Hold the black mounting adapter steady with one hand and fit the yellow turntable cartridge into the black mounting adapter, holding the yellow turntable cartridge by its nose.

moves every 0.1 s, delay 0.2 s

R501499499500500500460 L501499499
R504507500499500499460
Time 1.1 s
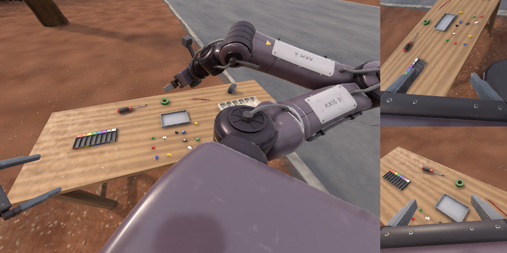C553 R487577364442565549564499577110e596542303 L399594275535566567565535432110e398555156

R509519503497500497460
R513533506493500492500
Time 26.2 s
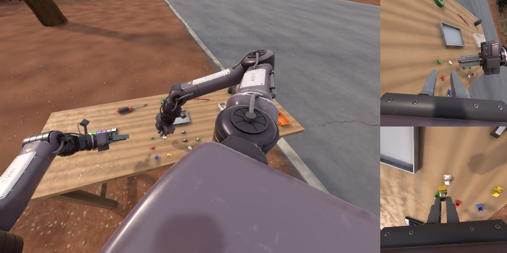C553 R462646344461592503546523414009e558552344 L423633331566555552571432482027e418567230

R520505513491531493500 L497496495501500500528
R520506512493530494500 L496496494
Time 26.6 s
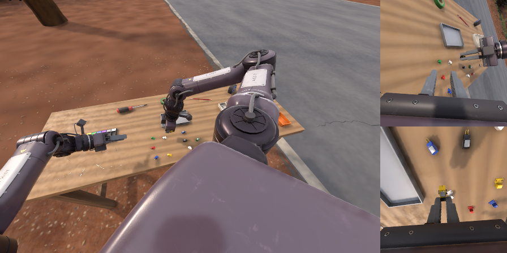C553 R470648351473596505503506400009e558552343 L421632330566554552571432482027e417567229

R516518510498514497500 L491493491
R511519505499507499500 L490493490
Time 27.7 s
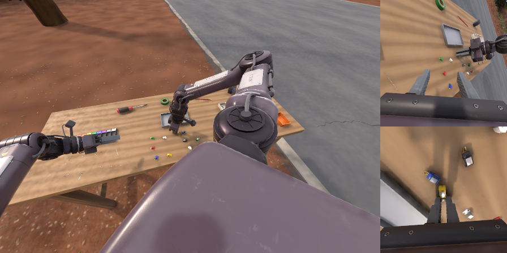C553 R479659356479598506474501404009e557553344 L415629326566554552571432482055e413564226

hold
hold
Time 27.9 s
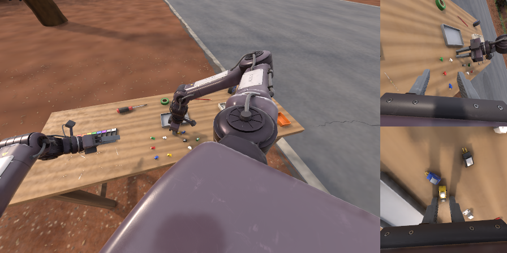C553 R479659356480598506474501404022e557553344 L415629326566554552571432482055e414564226

R500496499
R500487499
R501477498500500500532
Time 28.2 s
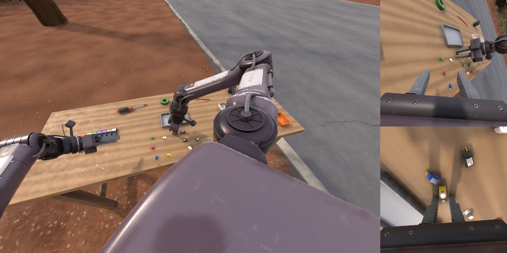C553 R479659356480598506474501403022e557553344 L415629326566554552571432482055e414564226

R501464498
R502454498
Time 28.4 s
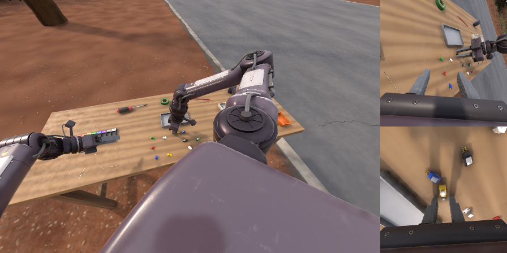C553 R479657356480598506474501403022e558553343 L415629326566554552571432482055e414564226

R503455498
R503463498
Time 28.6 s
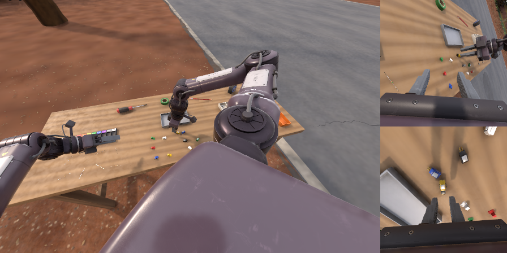C553 R479650356479598506474501403022e561552342 L415629326566554552571432482055e414564226

R501478499
hold
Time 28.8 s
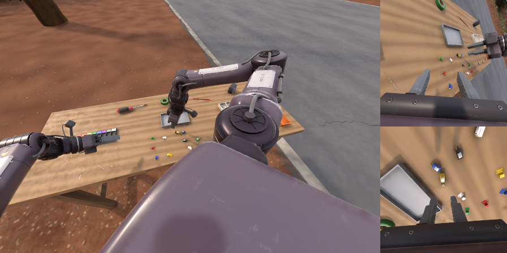C553 R479640356479598506474501404035e564551340 L415629326566554552571432482055e414564226

hold
hold
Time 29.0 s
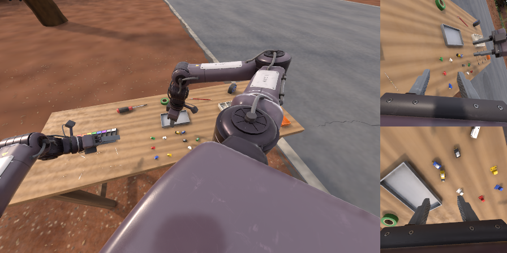C553 R480634356479598506474501403054e565551340 L415629326566554552571432482055e413564226

hold
hold
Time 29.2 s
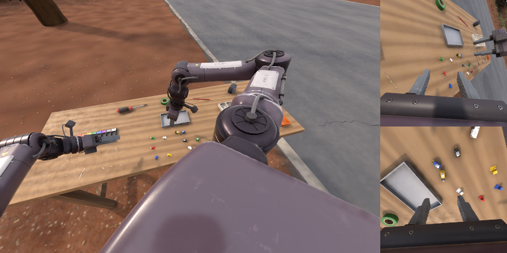C553 R479634356479598506474501403054e565551340 L415629326566554552571432482055e414564226

hold
hold
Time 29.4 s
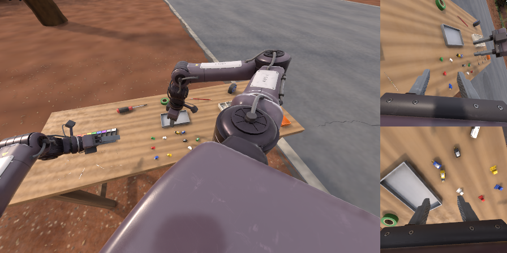C553 R480634356480598506474501403054e565551340 L415629326566554552571432482055e414564226

hold
hold
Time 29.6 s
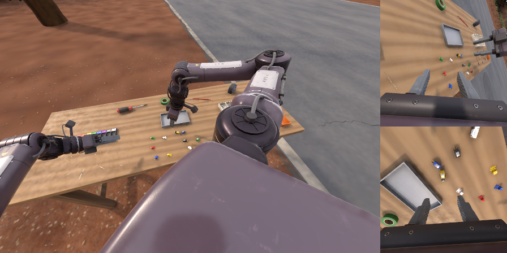C553 R480634356480598506474501403054e565551340 L415629326566554552571432482055e414564226

hold
hold
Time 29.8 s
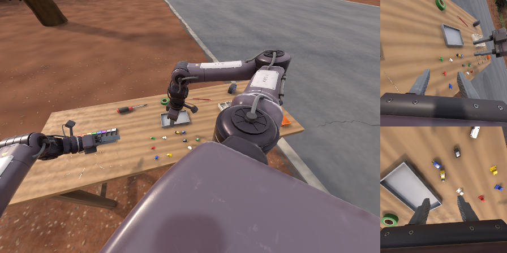C553 R480634356480598506474501403054e565551340 L415629326566554552571432482055e414564226

hold
hold
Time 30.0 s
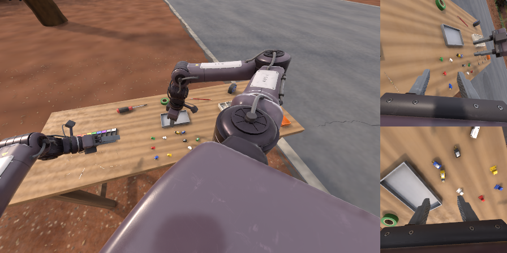C553 R480634356480598506474501403054e565551340 L415629326566554552571432482055e414564226

done
